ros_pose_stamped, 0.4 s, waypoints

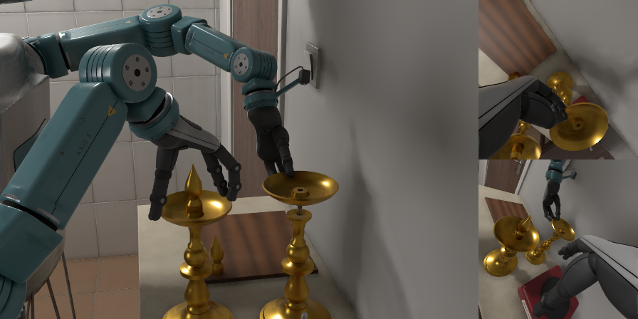R 421 -262 313, 0 0 -100, 82 57 0, 96, tips 15 -12 123, 21 106 124, 4 106 125. L 582 -55 267, 22 -92 -32, 5 -32 95, 0, tips 16 -42 124, 22 -57 124, 4 -58 124. Base. Camera 453 -990 648, 4 93 -35, 100 -5 0
right_pose: {position: {x: 0.4209, y: -0.2620, z: 0.3132}, orientation: {x: 0.463, y: 0.886, z: 0.000, w: 0.000}}
right_gripper: {position: 0.0960}
right_thumb: {thumb_x: 0.0150, thumb_y: -0.0120, thumb_z: 0.1231}
right_index: {index_x: 0.0212, index_y: 0.1056, index_z: 0.1242}
right_middle: {middle_x: 0.0040, middle_y: 0.1063, middle_z: 0.1253}
left_pose: {position: {x: 0.5825, y: -0.0550, z: 0.2668}, orientation: {x: 0.808, y: 0.085, z: 0.075, w: 0.578}}
left_gripper: {position: 0.0000}
left_thumb: {thumb_x: 0.0161, thumb_y: -0.0425, thumb_z: 0.1236}
left_index: {index_x: 0.0217, index_y: -0.0567, index_z: 0.1237}
left_middle: {middle_x: 0.0045, middle_y: -0.0580, middle_z: 0.1244}
base: {forward: 0.0000, left: 0.0000, turn_left: 0.000}

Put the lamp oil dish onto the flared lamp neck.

right_pose: {position: {x: 0.4204, y: -0.2620, z: 0.3132}, orientation: {x: 0.463, y: 0.886, z: 0.000, w: 0.001}}
left_pose: {position: {x: 0.5827, y: -0.0546, z: 0.2588}, orientation: {x: 0.806, y: 0.085, z: 0.075, w: 0.581}}
left_thumb: {thumb_x: 0.0181, thumb_y: -0.0673, thumb_z: 0.1108}
left_index: {index_x: 0.0206, index_y: -0.0454, index_z: 0.1194}
left_middle: {middle_x: 0.0049, middle_y: -0.0494, middle_z: 0.1207}
